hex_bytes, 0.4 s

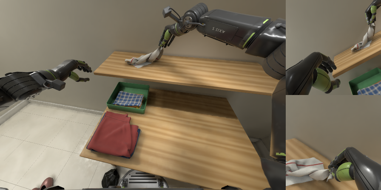R 108 195 598, -34 90 25, -2 -28 96, 0, tips 16 47 122, 22 53 126, 4 48 124, -13 47 122, -28 49 109. L -273 270 401, 27 78 57, -13 62 -78, 27, tips 15 -26 124, 21 -68 125, 4 -68 125, -12 -68 121, -27 -70 109. Base. Head 0 46. Camera 677, 0 72 70, 100 0 0

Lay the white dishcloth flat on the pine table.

9A88538B183783876DFFF8008008008008008008008008008008008008008008007FE7FF801800800800B6B8008008008008008008008008008008008008008008007E87F5753800800
